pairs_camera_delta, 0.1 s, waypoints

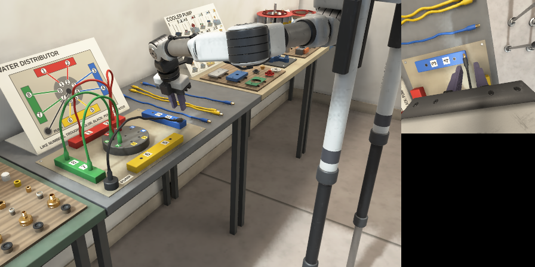R -74 -95 1322, 18 72 67, 83 26 -50, 26. Base. Camera 641, -2 -88 -47

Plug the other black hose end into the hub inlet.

position x=-2 y=-4 z=+10 rotation rx=+2.1 ry=-0.7 rz=-2.3 | base forward=+0 left=+0 turn_left=+0.0
